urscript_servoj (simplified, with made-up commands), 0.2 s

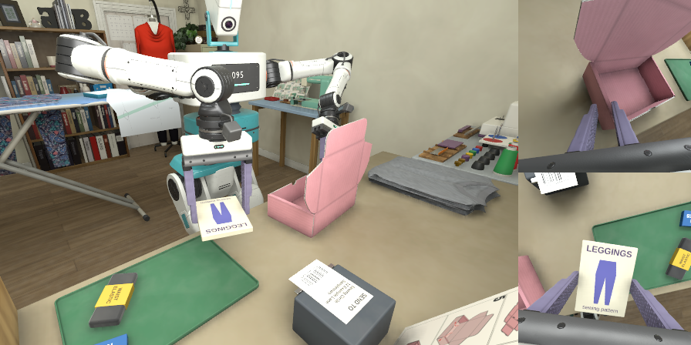R joints 112 50 -117 88 -76 82 -125, 510 -326 902, 0 -1 -100, -38 -92 1, 99. L joints 106 58 -125 126 -118 29 -101, 466 117 859, 43 -51 -74, -18 -86 49, 28. Torso joints 302. Base. Camera 944 -595 1213, -69 60 -40, 66 75 0
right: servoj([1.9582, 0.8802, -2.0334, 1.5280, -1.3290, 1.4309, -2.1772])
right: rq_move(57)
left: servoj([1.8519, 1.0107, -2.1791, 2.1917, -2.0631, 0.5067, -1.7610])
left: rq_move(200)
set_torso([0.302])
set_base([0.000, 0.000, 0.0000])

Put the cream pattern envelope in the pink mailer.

right: servoj([1.9666, 0.7916, -2.0134, 1.5838, -1.2931, 1.4197, -1.7105])
right: rq_move(79)
left: servoj([1.8469, 0.9985, -2.1835, 2.1829, -2.0662, 0.5218, -1.7562])
left: rq_move(203)
set_base([0.000, 0.000, -0.0001])
